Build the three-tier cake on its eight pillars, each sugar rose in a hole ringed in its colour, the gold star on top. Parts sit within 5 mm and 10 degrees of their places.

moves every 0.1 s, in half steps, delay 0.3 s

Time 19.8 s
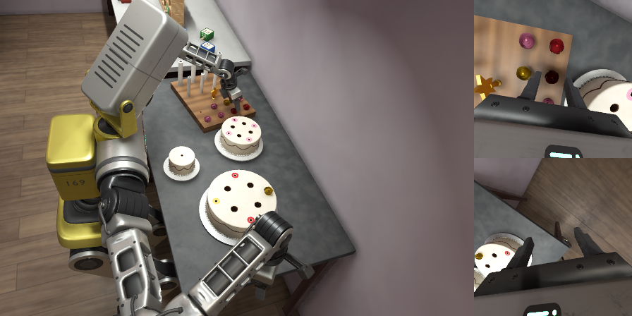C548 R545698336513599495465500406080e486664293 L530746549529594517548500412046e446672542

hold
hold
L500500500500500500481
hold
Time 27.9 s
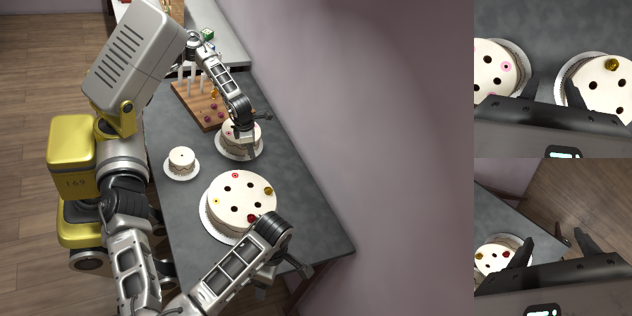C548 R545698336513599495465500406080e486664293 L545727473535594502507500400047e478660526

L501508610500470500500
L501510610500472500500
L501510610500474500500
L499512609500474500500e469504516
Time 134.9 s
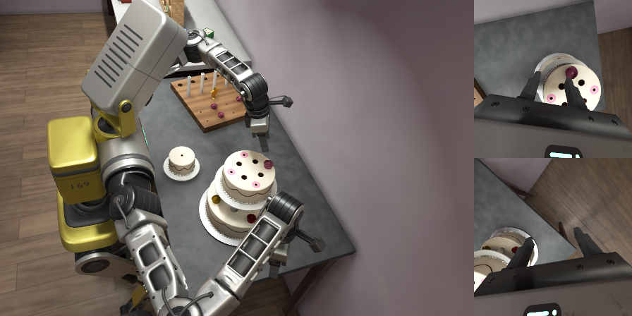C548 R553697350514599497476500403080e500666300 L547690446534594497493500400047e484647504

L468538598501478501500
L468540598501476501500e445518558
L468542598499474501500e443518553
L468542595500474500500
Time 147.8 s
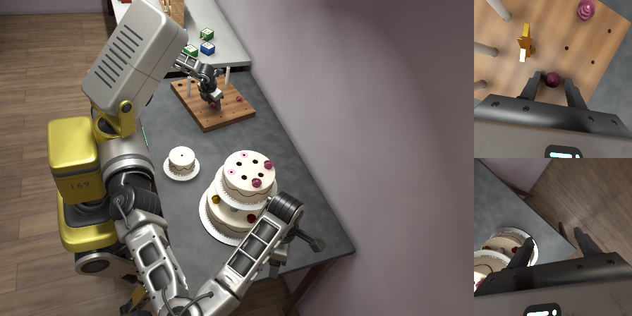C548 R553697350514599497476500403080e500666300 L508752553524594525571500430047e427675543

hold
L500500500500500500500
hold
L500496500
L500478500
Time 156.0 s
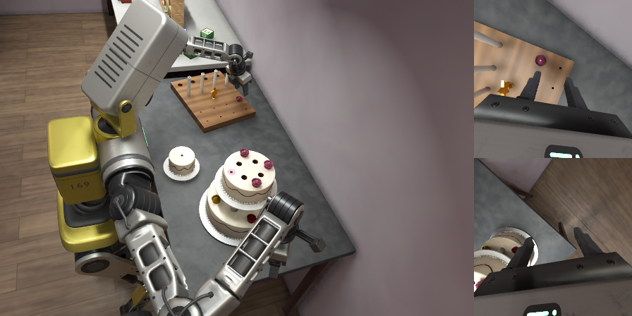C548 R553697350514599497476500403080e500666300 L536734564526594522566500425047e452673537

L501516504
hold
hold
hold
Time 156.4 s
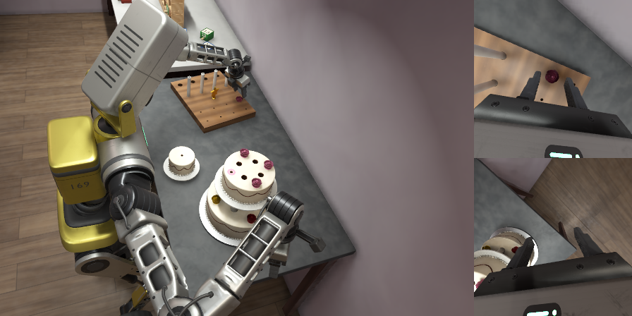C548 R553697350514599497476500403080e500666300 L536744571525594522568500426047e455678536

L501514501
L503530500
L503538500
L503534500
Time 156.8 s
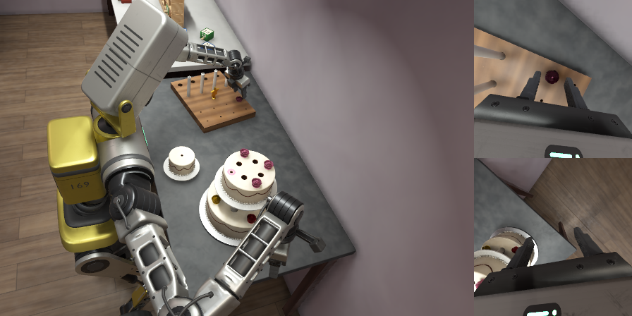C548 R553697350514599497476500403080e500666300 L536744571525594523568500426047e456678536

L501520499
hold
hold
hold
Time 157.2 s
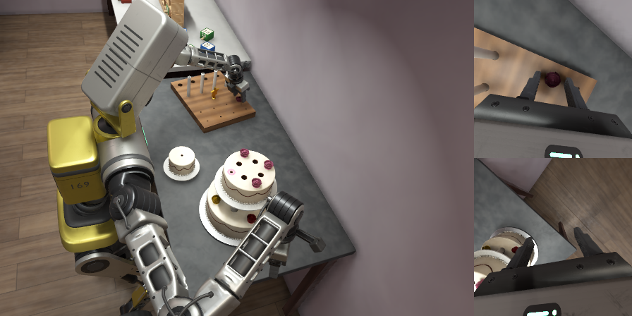C548 R553697350514599497476500403080e500666300 L537752571525594523568500426047e457681535

L500500500500500500480
hold
hold
hold
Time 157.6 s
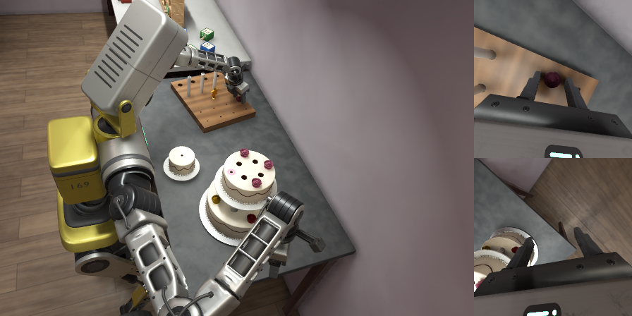C548 R553697350514599497476500403080e500666300 L537752571525594523568500426046e457681535

L500488500
L500466500
L501448501e497470506
L500440500
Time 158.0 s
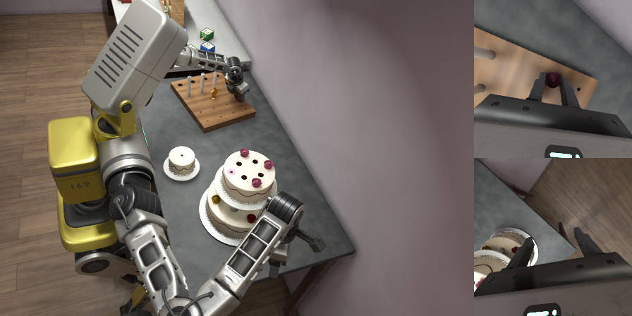C548 R553697350514599497476500403080e500666300 L537751571525594523568500426029e457681535

L494442489
L484450470
L474454446500502500500
L467454425501506501500
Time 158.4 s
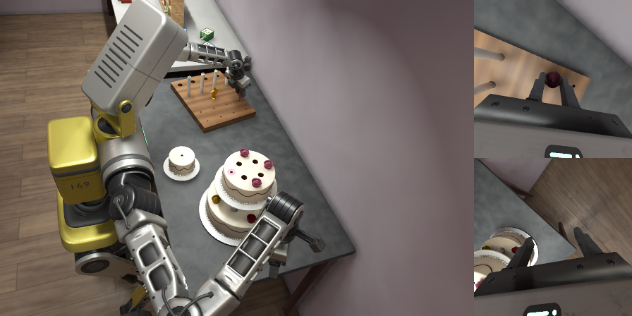C548 R553698350514599497476500403080e500666300 L537741571525594523568500426029e455675536

L464454411500510500500
L467456406500512500500
L469458403500516500500
L472458400499518501500
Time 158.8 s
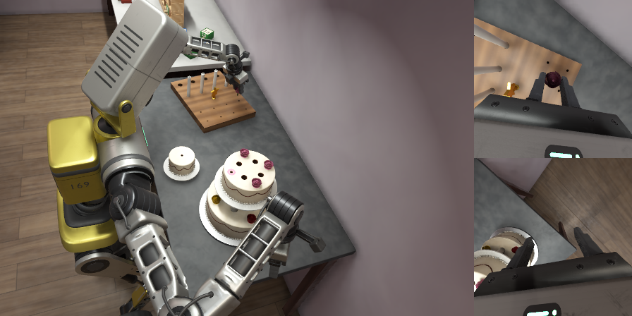C548 R553697350514599497476500403080e500666300 L531731558526594523565500424029e444669540

L474460398499520501500
L476460398499524501500
L479462398499526501500
L482462396499526501500e506478497
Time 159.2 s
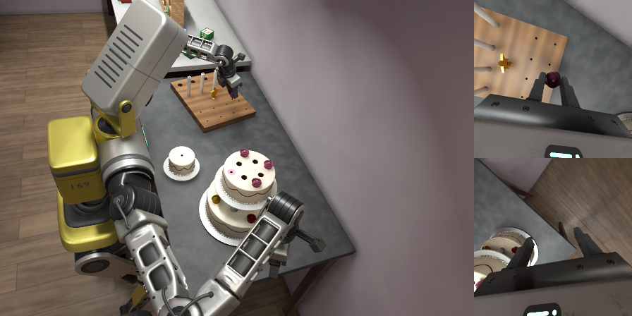C548 R553697350514599497476500403080e500666300 L524722538528594520556500417029e438666541

L483462394500528500500e514474494
L486462394500530500500
L488462395499530501500
L491462395499530501500
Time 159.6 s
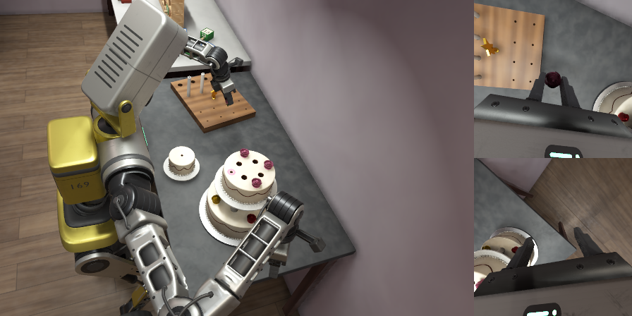C548 R553697350514599497476500403080e500666300 L519712513532594513537501407029e439662541

L492464394499528501500
L495466394499528499500
L498466394499528499500e556466468
L499466393499528501500e560460461
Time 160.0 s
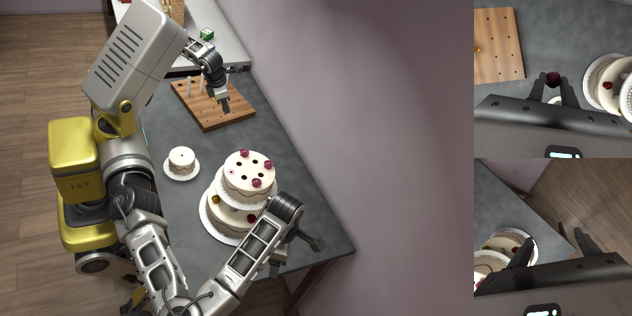C548 R553697350514599497476500403080e500666300 L517705494533594507519501402029e447657538

L502466392499526501500e565462454
L505468392500526500500e565466448
L507470392500524500500e566466439
L510472392500520500500
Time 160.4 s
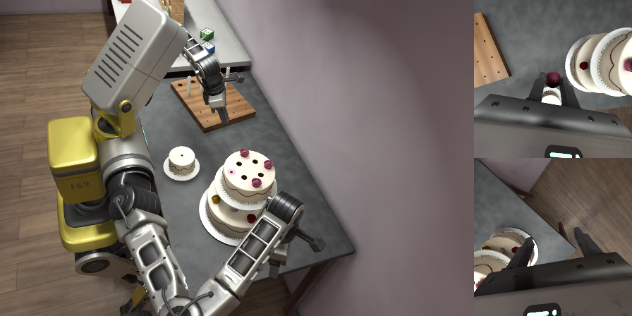C548 R553697350514599497476500403080e500666300 L517697468534594499496500400029e460650530

L512474394499518499500
L515478394499516499500
L517484394497514500500
L522492395499510501500
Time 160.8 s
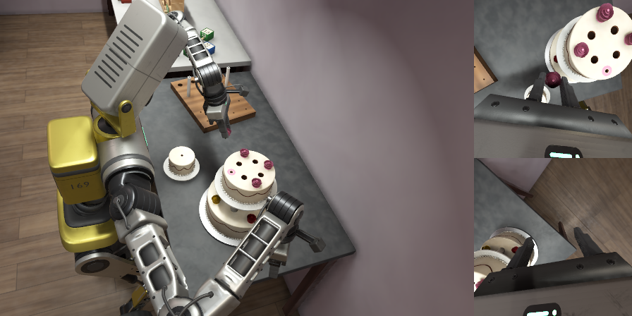C548 R553697350514599497476500403080e500666300 L518692448533594495483501402029e474643515

L520504414500506500500
L515520442e525498449
L510522470
L504512490
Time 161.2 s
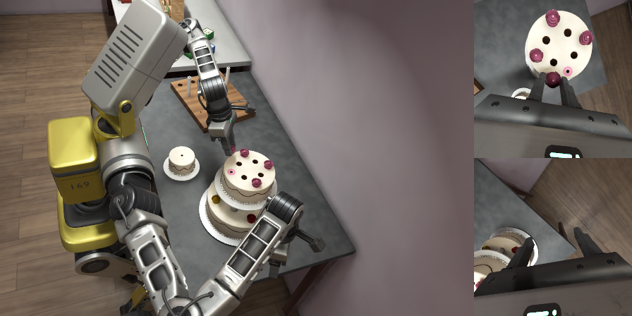C548 R553697350514599497476500403080e500666300 L522689426532594491474500404029e484641498

hold
hold
hold
L499504501
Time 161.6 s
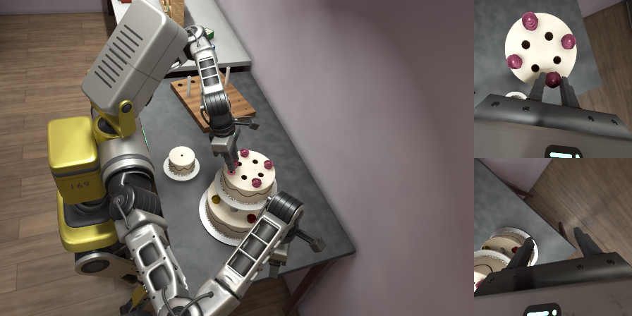C548 R553697350514599497476500403080e500666300 L524692420533594491473500404029e486641494

L497510503
L497518503
L499526501
L500530500
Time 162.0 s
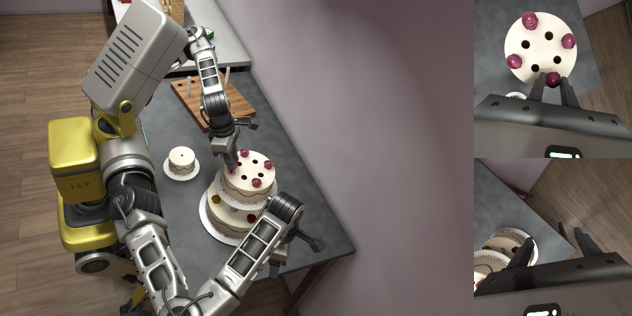C548 R553697350514599497476500403080e500666300 L524693420533594491473500404029e486641495

L500530500
L500522500
hold
hold
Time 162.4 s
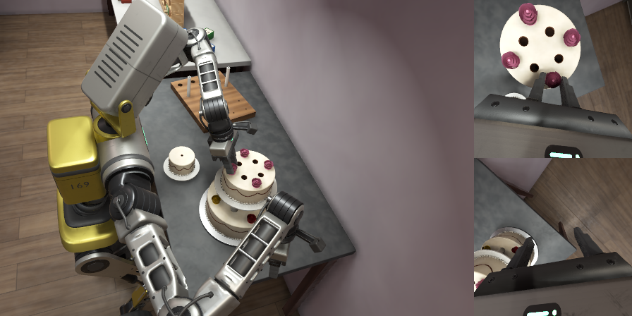C548 R553697350514599497476500403080e500666300 L524699420533594491473500404029e487644495

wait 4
L501502499
hold
hold
L500502500500502500513
hold
hold
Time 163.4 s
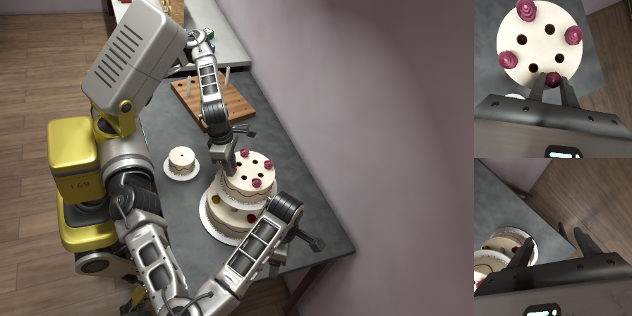C548 R553697350514599497476500403080e500666300 L524700420533594491473500404029e488644495

hold
L500496500
L500478500
L500458503
L497454514
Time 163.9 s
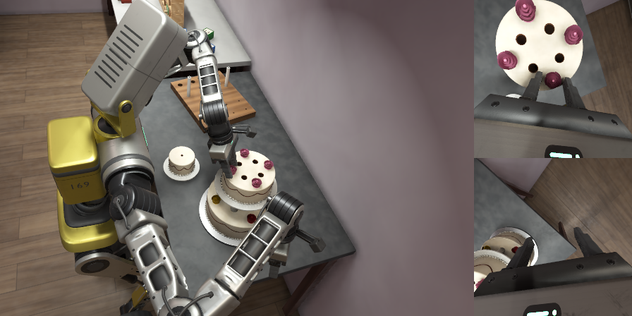C548 R553697350514599497476500403080e500666300 L524700420533594491472500404042e488644495

L492462531500498500500
L482480561500496500500
L474496587500494500491
L468506604500490500500e443510590
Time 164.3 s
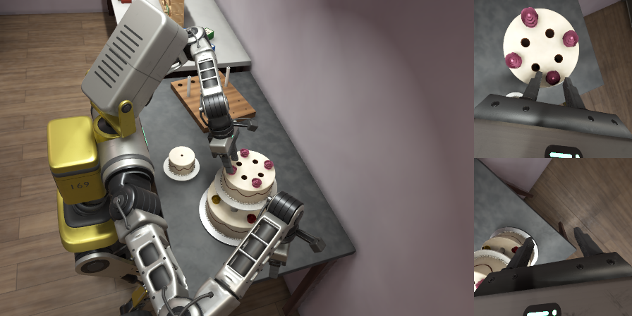C548 R553697350514599497476500403080e500666300 L523692422533594491473500404042e485641498

L468510606500488500500e436512588
L468512606500484500500e430518583
L470514608501482501500e426522576
L470516608501478501500e421524569
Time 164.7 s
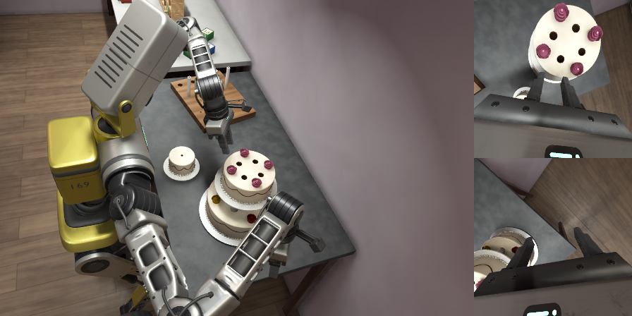C548 R553698350514599497476500403080e500666300 L518691441534594492478500402033e474643515

L468516606501476501500
L468516606500474500500
L468518606500474500500
L468518606501472501500
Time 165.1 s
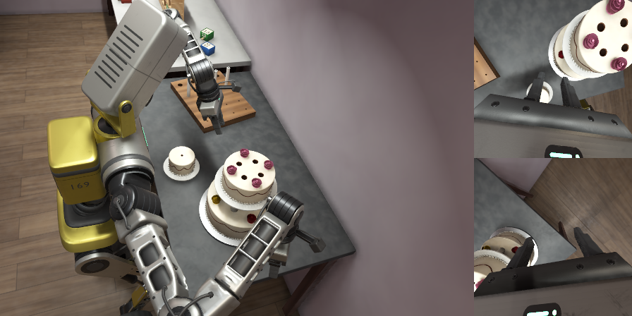C548 R553697350514599497476501403080e500666300 L510695466534594498494500400033e457648531

L468518609501470501500
L468520606500470500500e408536522
L468520606500470500500e410534515
L468520606501470501500e415536509
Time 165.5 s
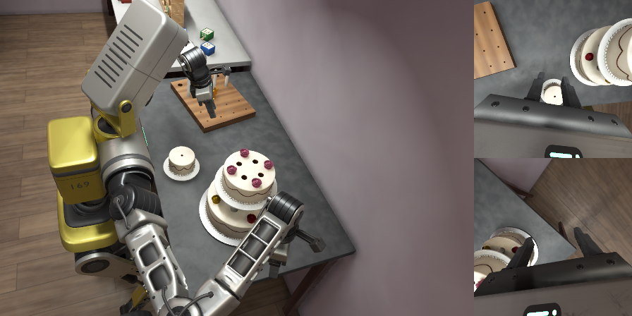C548 R553697350514599497476501403080e500666300 L504698486534594504512500401033e437657540

L467520608501470501500e418538504
L468522606500472500500e425534496
L468522606500472500500
L468524606501474501500
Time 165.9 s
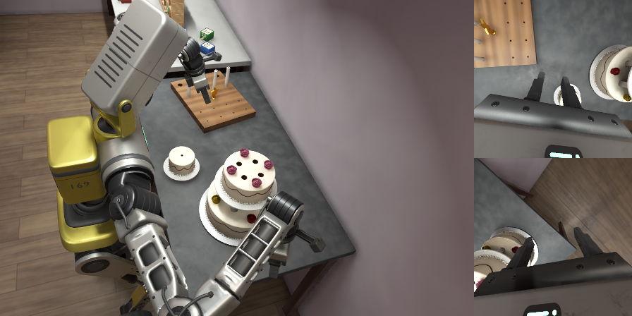C548 R553698350514599497476501403080e500666300 L497703509532594511533500406033e418665542

L467526605501476501500
L468528604501478499500
L468530604501478499500
L470532602501482501500
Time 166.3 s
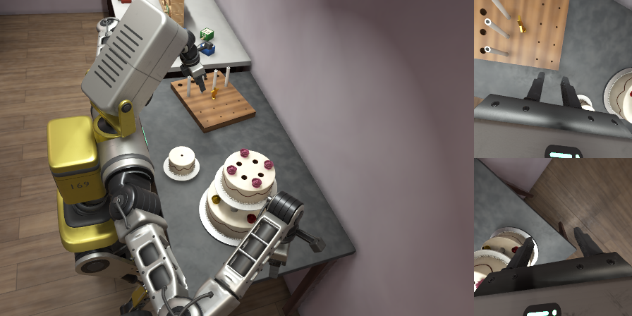C548 R553697350514599497476501403080e500666300 L490708532529594517551500414033e405671540

L470536599501484501500
L471542595500488500500
L474546587501492499500
L481546562
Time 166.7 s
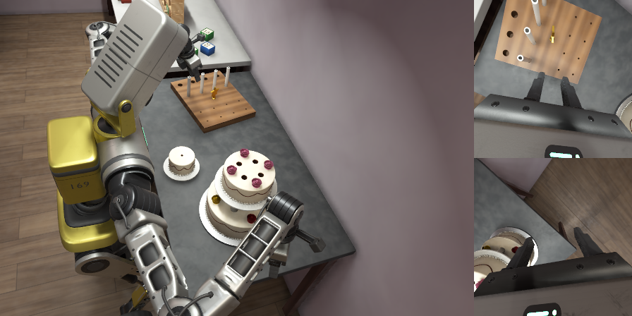C548 R553697350514599497476500403080e500666300 L484714554526594521563500422033e398674538

L489542534
L496524513500498500500
L499508504
hold
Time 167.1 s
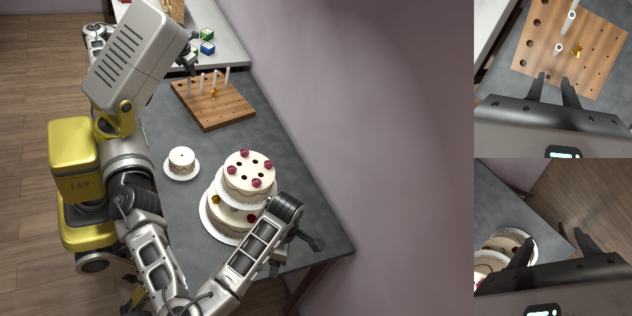C548 R553697350514599497476500403080e500666300 L479725570526594523567500426033e395675537

hold
hold
hold
L501498499
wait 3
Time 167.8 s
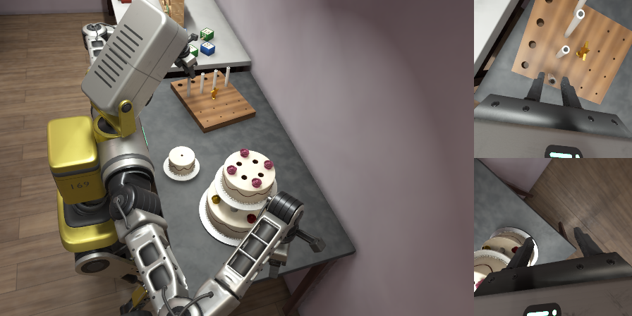C548 R553697350514599497476500403080e500666300 L479726570525594523567500426033e396675537

L500518497
L500536497
L499544499
L499538499
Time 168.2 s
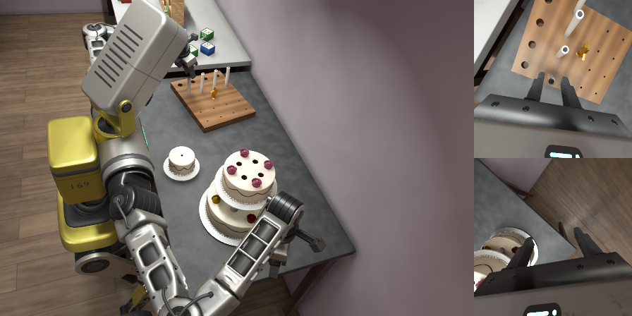C548 R553697350514599497476500403080e500666300 L479727570525594523567500426033e396675537

L499524499
L500508500
hold
L500500500500500500475
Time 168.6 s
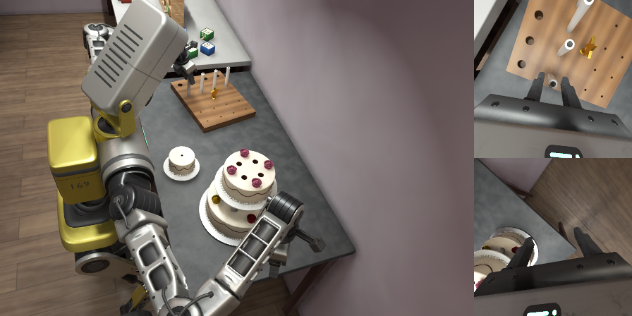C548 R553697350514599497476500403080e500666300 L479735570525594523567500426033e396675537

hold
hold
hold
L500496500
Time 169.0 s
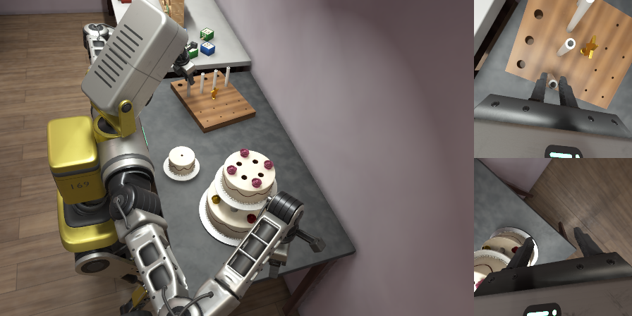C548 R553697350514599497476500403080e500666300 L479735570525594523568500426014e396675537

L500478500e500506497
L500456500e497506497
L500442500e500502497
L501438496e503498500
L510444479
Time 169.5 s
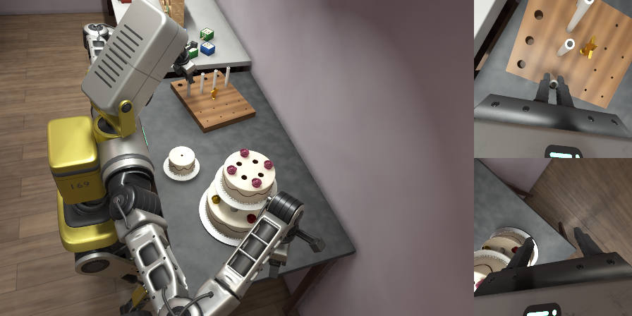C548 R553698350514599497476500403080e500667300 L479732570525594523567500426014e395675537

L521450456500502500500
L532450433500504500500
L539448418500506500500
L543450411500510500500
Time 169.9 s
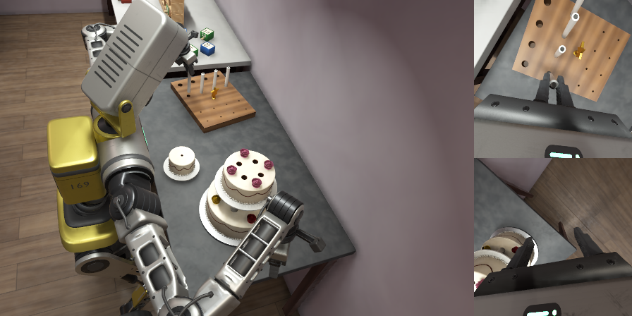C548 R553697350514599497476500403080e500666300 L480719567525594523567500426014e396675537

L543452408500512500500
L544452406500514500500
L544452406500516500500
L544454406499520501500e558464509
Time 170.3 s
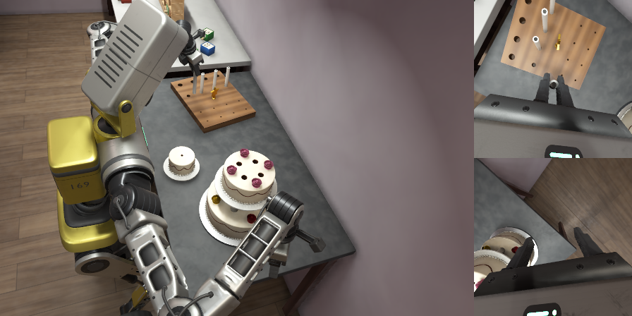C548 R553697350514599497476500403080e500666300 L489707547527594522562500422014e404672540

L543456405497520500500
L543456405499520499500
L544458403500522500500
L546458405500524500500
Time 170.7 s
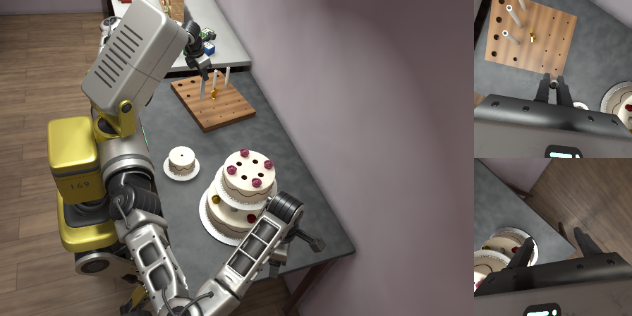C548 R553697350514599497476500403080e500666300 L497699529529594518553500415014e417665542

L544458403500526500500
L544458403499526499500e576454477
L544460403499526499500e578454470
L544460403500524500500e577454464
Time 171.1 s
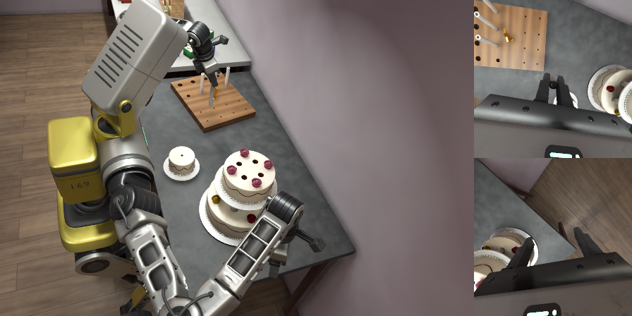C548 R553697350514599497476500403080e500666300 L507689509531594514538500408014e434656540

L544462403500524500500e577458458
L546462402499524499500e575462453
L546464402499526499500e572466447
L546464402500524500500e570468440
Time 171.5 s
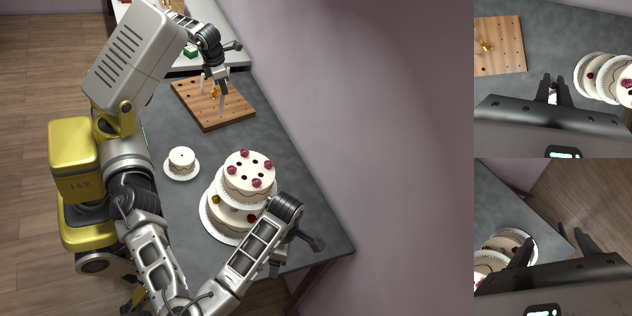C548 R553697350514599497476500403080e500666300 L516681488533594508521501402014e451646533

L543466402500522500500e567470434
L544468401499520499500e563472430
L544470401499520499500
L544474401500518500500
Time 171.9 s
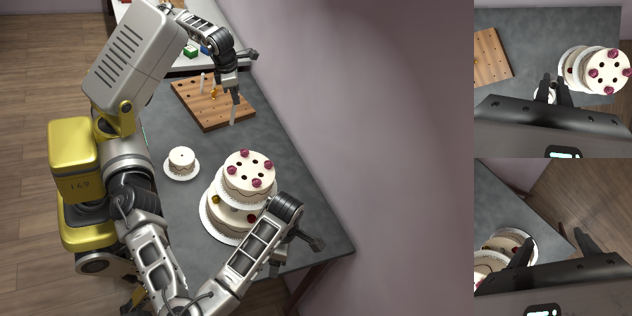C548 R553698350514599497476500403080e500666300 L526673467534594502503501400014e466639520

L546478399500516500500
L547484398499514499500
L547492401499512499500
L544510406499510499500
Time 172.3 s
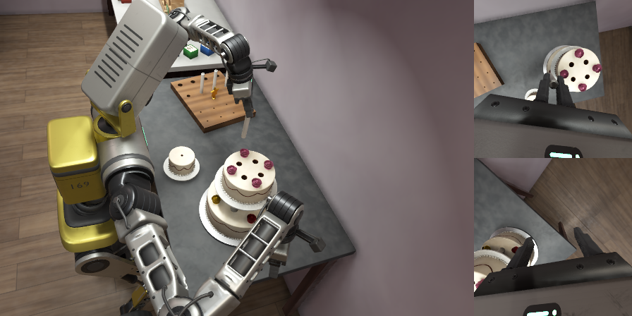C548 R553697350514599497476500403080e500666300 L535667446533594497489500401014e478635502

L537528416
L526542445500504497500
L512544473
L504528493
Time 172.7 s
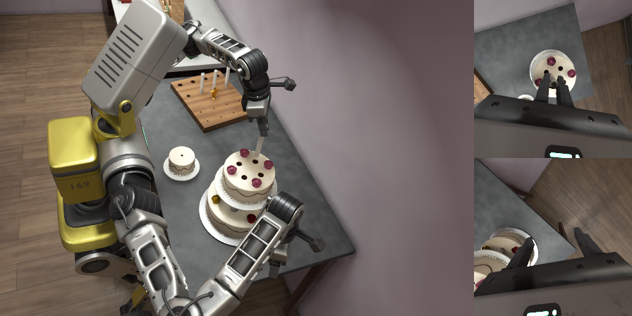C548 R553697350514599497476500403080e500666300 L545667425533594493481500402014e487636483

hold
L500500500
hold
hold
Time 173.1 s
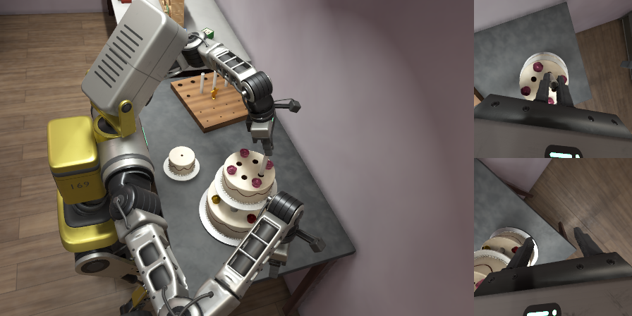C548 R553697350514599497476500403080e500666300 L547674420534594493480500402014e489638482

L499504501
L499510504
L500518503
L499528501
L500544500e504510507
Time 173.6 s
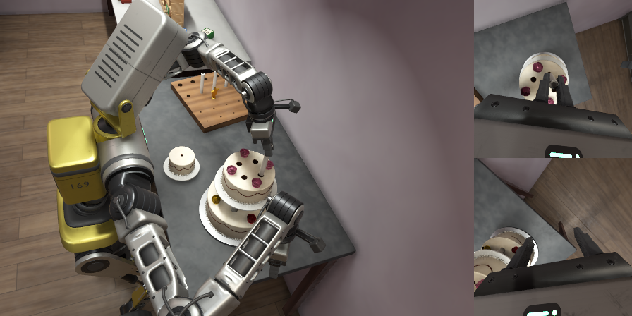C548 R553697350514599497476500403080e500666300 L547675420534594493480500402014e489639482

L500558500
L500568500500500503500
L500570500
L500564500
